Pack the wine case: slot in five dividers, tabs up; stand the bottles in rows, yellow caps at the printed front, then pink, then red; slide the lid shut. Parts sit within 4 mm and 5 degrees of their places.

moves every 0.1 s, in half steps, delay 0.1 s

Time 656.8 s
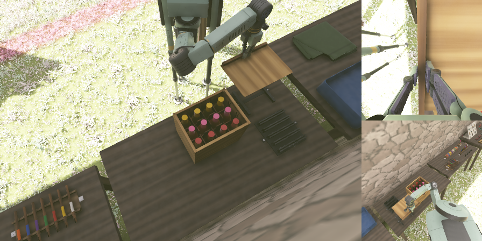C567 R563696424500600500546500411016e484668388

R389496486e376504531
R386500488e361496552
R386502488e364500565
R386502485e360500583
R388500487e364498602
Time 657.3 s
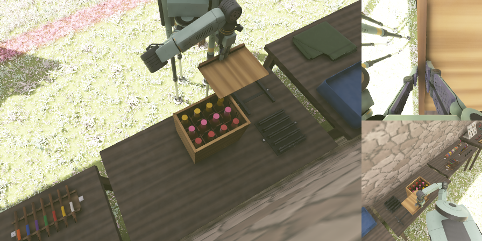C567 R533695421500600500546500411016e449669402

R386500488e371502617
R388500487e388506627
R386500485e399508638
R390502487e419510638
R393508488e433514640
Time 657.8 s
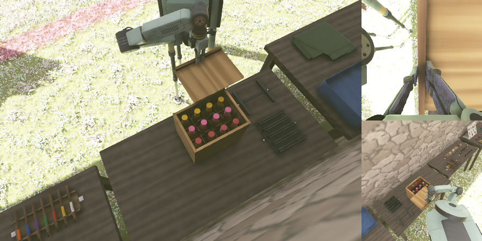C567 R504695417500600500546500411016e420671435

R402518489e451512634
R423538490e468510617
R452550493e481502594
R478542497e493496560
R492524499e499492536
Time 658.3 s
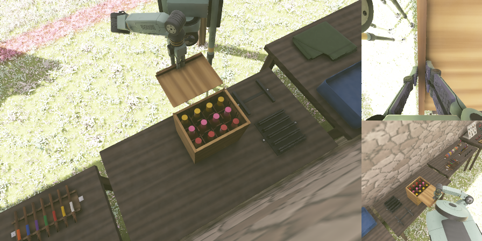C567 R484703415499600501546501411016e413672462

R499512498e502488526
R502506499e503486520
R500502500e502492513
Re499500506
R500500500499500498500
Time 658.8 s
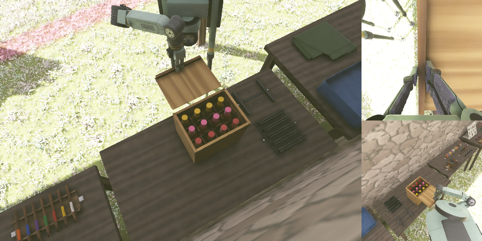C567 R483706415499600500546501411016e413670466

hold
hold
R502500496
R506502491497500500500
R508504487496500498500
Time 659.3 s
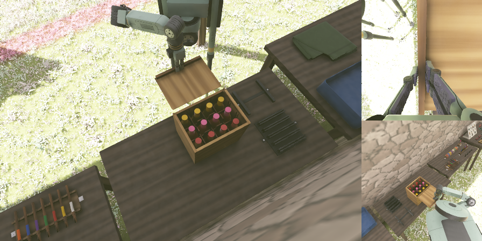C567 R484707415500600500546500411016e413670465

R506504485
R506504485
R508504487
R508506487
R508504487
